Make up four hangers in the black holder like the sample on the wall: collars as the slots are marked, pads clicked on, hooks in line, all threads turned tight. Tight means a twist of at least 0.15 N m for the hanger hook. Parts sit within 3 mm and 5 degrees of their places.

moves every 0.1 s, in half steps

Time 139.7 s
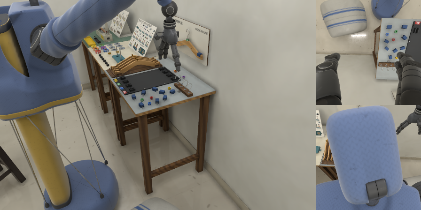C533 R518619551500600501459499591152t500408677i515590678m485590678e490509449

R496498501
B500503500
B498512500
B497523500
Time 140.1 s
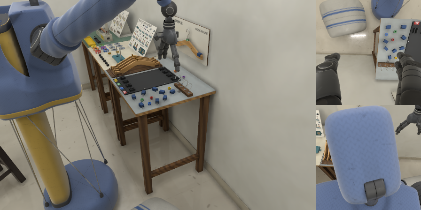C533 R516620554499600501459499591152t500408677i515590678m485590678e489509451

B495534499
B494544499
B493552499
R498496501 B492558499
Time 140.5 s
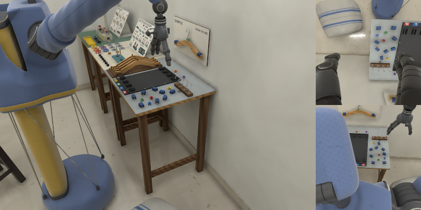C533 R505619571500600501459499591152t500408677i515590678m485590678e479508466

B491564499
B491566499
B491565499
B491565499
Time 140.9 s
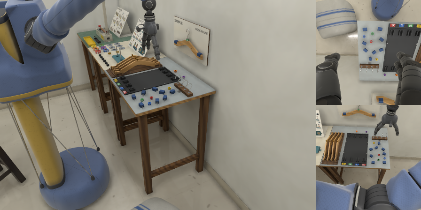C533 R490619594500600501460499592152t500408677i515590678m485590678e464509489

B492560500
B493554500
B494545500
B495534499
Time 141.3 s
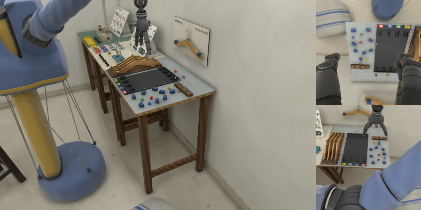C533 R479619613500600501460499592152t500408677i515590678m485590678e451509508

B497524499
B499512500
hold
hold
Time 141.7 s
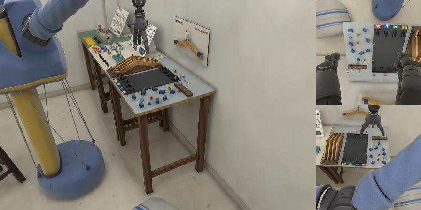C533 R477619616500600501460499592152t500408677i515590678m485590678e448509513

hold
hold
R492506526498500501500t500501500i500499500m500499500
R492518545497500503500t500510500i500490500m500490500
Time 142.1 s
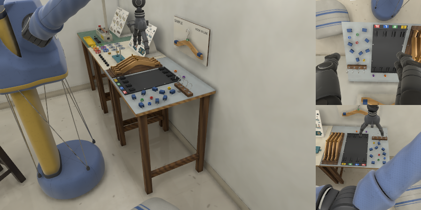C533 R476621619499600500460499592152t500409677i515589678m485589678e449509516

R492532566497500505500t500512500i500488500m500488500
R493538580498500507500t500510499i500489499m500489499e541506583
R490544590497498509500t500508499i500490499m500490499e544508599
R487546595497498509500t500507500i500489500m500489500e543516604
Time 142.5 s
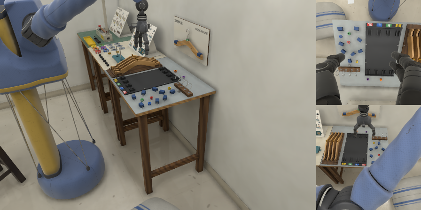C533 R475630636493600497459500591126t500424676i515573678m485573678e458509535

R486546596496500508500t500506500i500488500m500488500e541524602
R487546595498500507500t500507500i500488500m500488500e537526604
R488546597498498507500t500507500i500488500m500488500
R488546597499498509500t500508500i500488500m500488500
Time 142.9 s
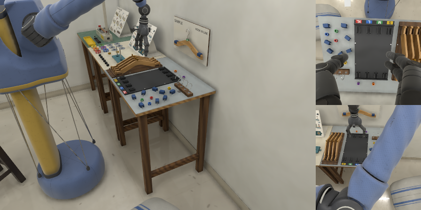C533 R473640657487599494458500591103t500432677i515558678m485558678e465513559

R488546597497500509500t500508500i500488500m500488500
R488546597496500508500t500509500i500488500m500488500e519538607
R488548597498500507500t500509500i500488500m500488500e513538608
R488546597498498507500t500510500i500488500m500488500e510542606
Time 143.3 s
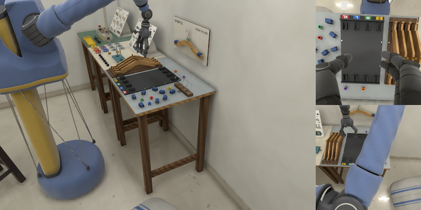C533 R471651677480597491458500591077t500443677i515543678m485543678e470521583

R487546595498498507500t500510500i500488500m500488500e507548609
R489546594498500507500t500511500i500488500m500488500e502550607
R490548596496500508500t500512500i500488500m500488500e496552609
R489548594496500508500t500512500i500488500m500488500e491554611
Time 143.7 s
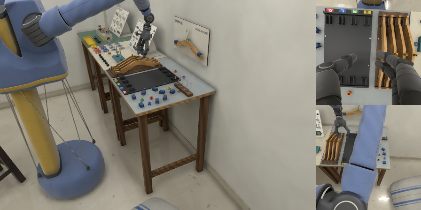C533 R469661698473596487457500591048t500457677i515528678m485528678e470530607

R488546590498498507500t500512500i500495500m500495500e486554604
R489542582497498505500t500512500i500495500m500495500e483554594
R491536562499500503500t500512500e485546575
R493530542501500502500t500502499i500497499m500497499e488534553
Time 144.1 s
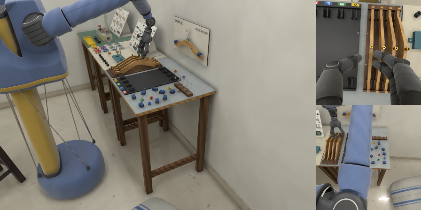C533 R468670713469594485457500590028t500472677i515522678m485522678e466540627

R496514520t500509497i500491498m500491498
R497504505t500502500i500499500m500499500
Rt500509498i500495499m500495499
Rt500500501i500504501m500504501
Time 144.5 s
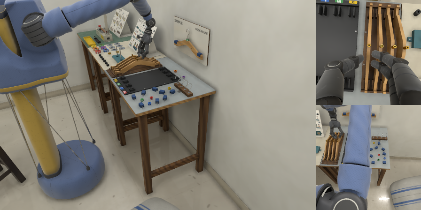C533 R468672715469594486457500590017t500478675i515517677m485517677e466542629

Rt500500501
hold
R496496501
R494496502
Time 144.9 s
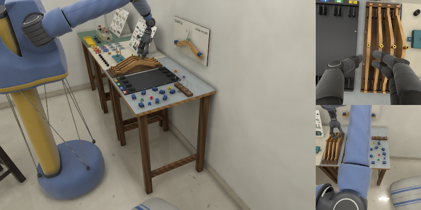C533 R468672715469594486457500590022t500477676i515521678m485521678e466542629

hold
hold
hold
R497510499t500501500i500499500m500499500
R497522497t500506499i500496499m500496499
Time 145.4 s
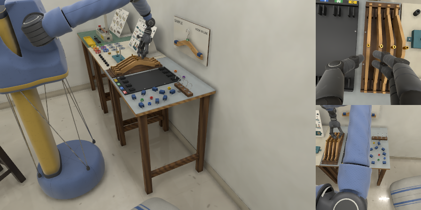C533 R467673715469594486457500590022t500477676i515521678m485521678e466542629

R497530499t500502500i500499500m500499500
R498530501t500506498i500495499m500495499
R498526501t500499501i500500501m500500501
R497518499
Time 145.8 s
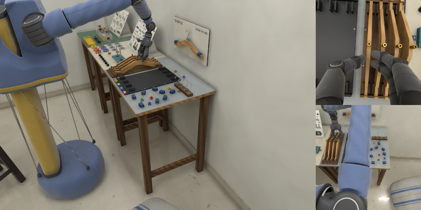C533 R468679715469594485457500590013t500482675i515518678m485518678e467547630

R496508501
Ri500501500m500501500
hold
hold
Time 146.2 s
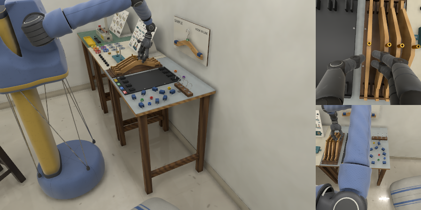C533 R468681715469594486457500590017t500480677i515519678m485519678e467548630

Rt500505500i500495500m500495500
hold
Rt500506500i500495500m500495500
Rt500501500i500494500m500494500
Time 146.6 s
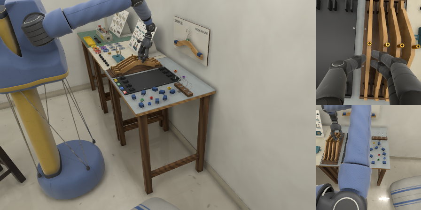C533 R468681715469594486457500590010t500483677i515515679m485515679e467548630

R497498499t500506497i500496498m500496498
Rt500516493i500489495m500489495
Rt500525488i500483492m500483492
Rt500526486i500481491m500481491
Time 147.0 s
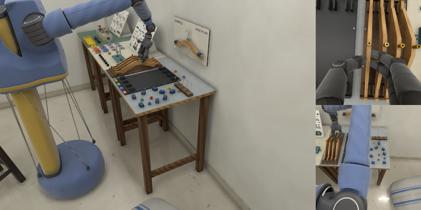C533 R468681714469594486457500590006t500485676i515514678m485514678e467548630

R496490501t500525487i500480491m500480491
R498460501
R503430495
R516438461498500501500e501458470
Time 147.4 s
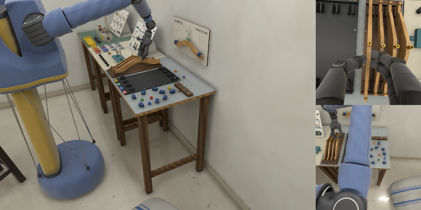C533 R468673714470594486457500590006t500486676i515514678m485514678e467543628

R532468426e513472449
R544490405e521484432
R549498399e521490432
R547498400499500503500e518492435
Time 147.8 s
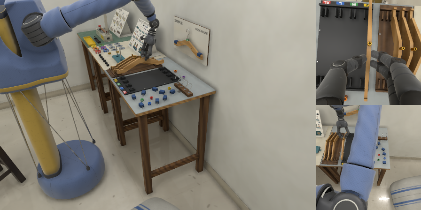C533 R477670695469594486457500590006t500486676i515514678m485514678e471538613

R545496401e516492435
R545496403498500501500e513494439
R547498400e511494439
R547498400496500501500e508494442
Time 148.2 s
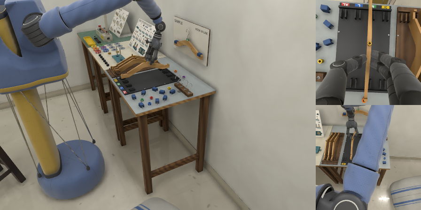C533 R487670674468594485457500590006t500486676i515514678m485514678e474535596

R547498400e507496445
R543502408
R539506415e514524442
R529512435e515534457
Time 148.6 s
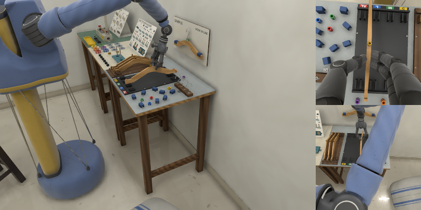C533 R497671653468593485457500590006t500486676i515514678m485514678e476535582

R519518456
R506512481
hold
hold
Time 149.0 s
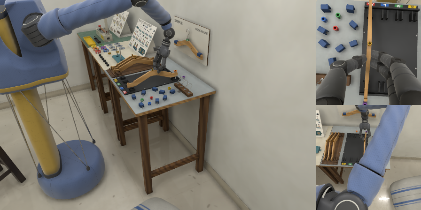C533 R500674647468593484457500590006t500486676i515514678m485514678e477538578

hold
hold
R500500500501500504500
R502506499504502505500
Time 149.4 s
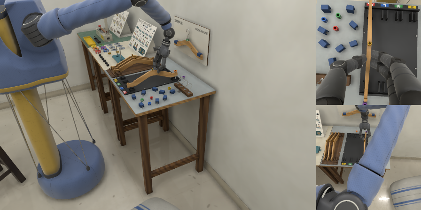C533 R500674647467593484457500590006t500486676i515514678m485514678e477539578

R501508497504502505500
R497508499
R496508501
R496508501
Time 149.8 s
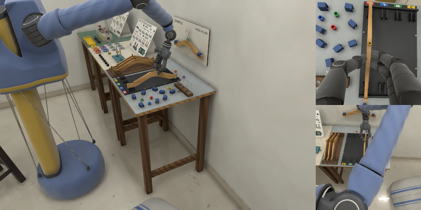C533 R500677647465593486458497591006t500486676i515514678m485514678e478541577

R498508501
R501506502
R501506502
R498506501501500497500
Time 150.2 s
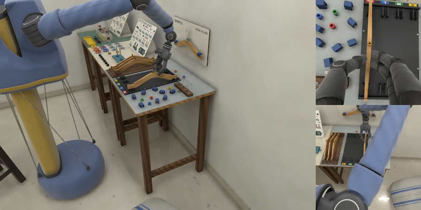C533 R501679647464592486458497591006t500486676i515514678m485514678e478543578

R496508501
R494506500501500497500
R494504500501500497500
hold
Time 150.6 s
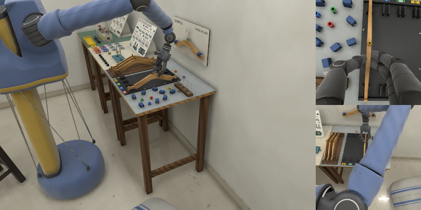C533 R500681647466593487458497591006t500486676i515514678m485514678e478544576

R496498501
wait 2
Rt500515493i500488495m500488495
Rt500503499i500498499m500498499
Rt500499500i500501500m500501500
Rt500498500i500502500m500502500
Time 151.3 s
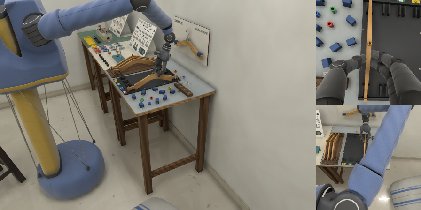C533 R500681647467593487458497591009t500484677i515516678m485515678e478544575

Rt500497500i500503500m500503500
Rt500494500i500506500m500506500
R498498501t500494500
Rt500496500
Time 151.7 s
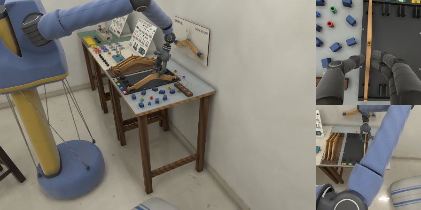C533 R500681647466593487458497591021t500478677i515521678m485521678e478544576

Ri500501500
hold
R496488501
R496462501
R491442511e491466509
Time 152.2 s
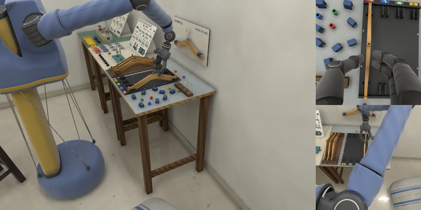C533 R500676647467593488458497591022t500477677i515522678m485522678e478542575

R479444539
R465462566
R456480589497500499500
R449492599
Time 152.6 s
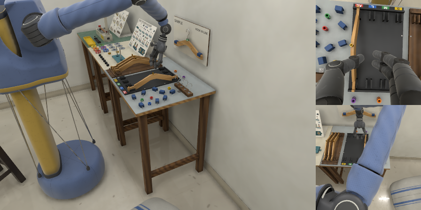C533 R493670662467593487458498591022t500477677i515522678m485522678e476538583

R448496602e494512578
R448498602e490508583
R448498602499500498500e488512584
R448498602
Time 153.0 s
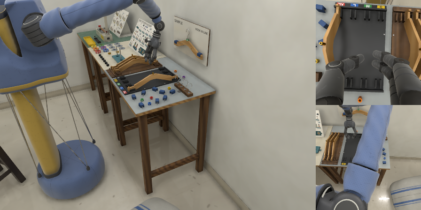C533 R482670684468594486457499591022t500477677i515522678m485522678e474539600

R448498602
R448498602
R448498602501500497500e475516590
R448498602e470512592
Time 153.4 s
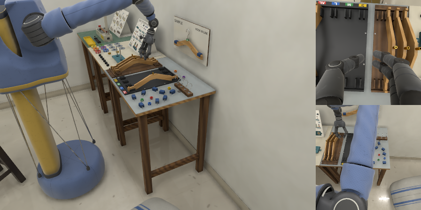C533 R472670706468594485457500590022t500477677i515522678m485522678e470543619

R450498597
R456504584
R467508564
R478510541500500500500
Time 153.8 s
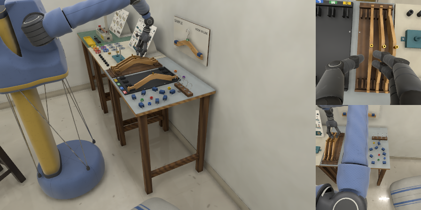C533 R464671723468594485457500590022t500477677i515522678m485522678e465546634

R489504518
hold
hold
hold
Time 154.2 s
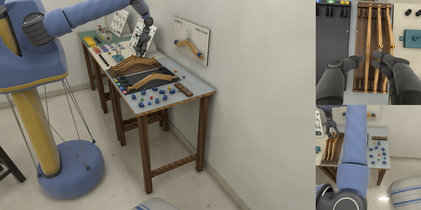C533 R463672724469594485457500590022t500477677i515522678m485522678e464547637

R497510499t500501500i500498500m500499500
R497524497t500505499i500496499m500496499
R497530497t500502499i500498499m500498499
R497528499t500505498i500495498m500495498
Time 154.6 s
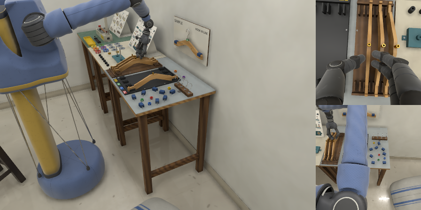C533 R463677723468594485457500590017t500480676i515519677m485519677e464550637

R496524499t500499501i500501501m500500501
R496518501m500501501
R496508501i500502501
hold
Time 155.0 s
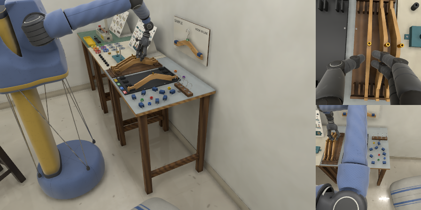C533 R463680723469594485457500590018t500479677i515519678m485519678e465553637

hold
Rt500505500i500495500m500496500
Rm500495500
Rt500506500i500495500m500495500
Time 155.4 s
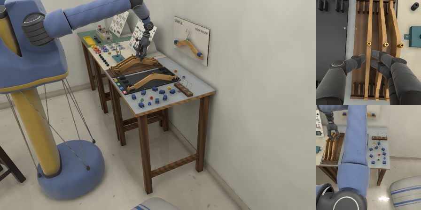C533 R463680723469594485457500590010t500483677i515515678m485516678e465553637

Rt500506500i500494500m500495500
Rt500505498i500496499m500497499
Rt500514493i500489495m500489495
Rt500522488i500482491m500483492
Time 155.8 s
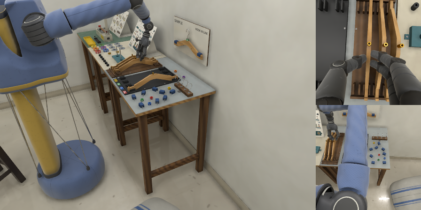C533 R463680723469594485457500590007t500485677i515514678m485514678e465553637

Rt500525486i500480490m500481491
R498490501t500525487i500480491m500481491
R498460501e492474503
R500430494e492452494
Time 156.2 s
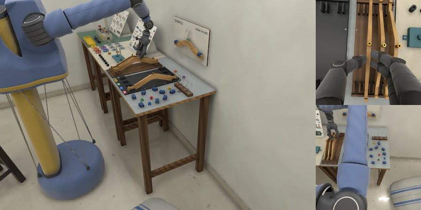C533 R463675723469594486458500591006t500486676i515514678m485514677e465551636

R515438463m500481492
R530470433
R542492412
R545498409
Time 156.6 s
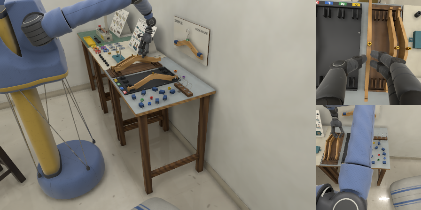C533 R471670708469594486458500591006t500486676i515514678m485514678e468544624

R544498410e520488439
R540498411496500501500
R542496410
R542498410
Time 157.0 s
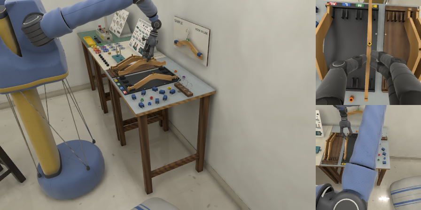C533 R480670689469594485458500591006t500486676i515514678m485514678e473541609

R543500408e514494441
R542500410499500503500e509492446
R538500418
R534506425
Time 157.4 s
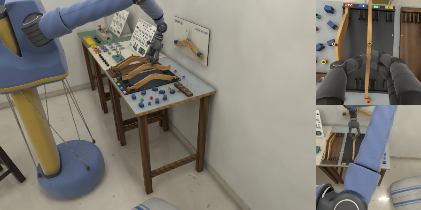C533 R489671670467593485458500591006t500486676i515514678m485514678e475539594

R525512443
R516516465
R506510485
R499502496
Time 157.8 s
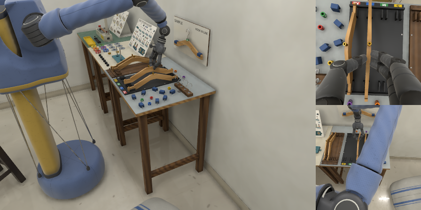C533 R492674663467593485458500591006t500486676i515514678m485514678e477540588

hold
R498496501
R498496501498500501500
R497502499501500504500
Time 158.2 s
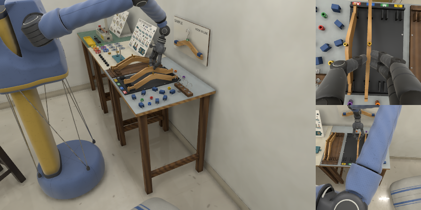C533 R492674663467593484457500591006t500486676i515514678m485514678e477540588

R499506496504502505500
R499508496504502505500
R497506499
R496508501
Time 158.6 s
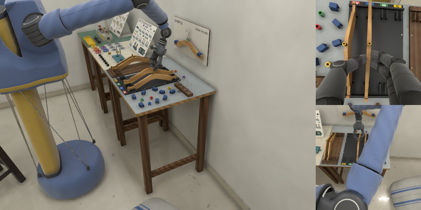C533 R493676662464592487458497591006t500486676i515514678m485514678e477543586

R496508501
R499508503
R501506502
R501506502
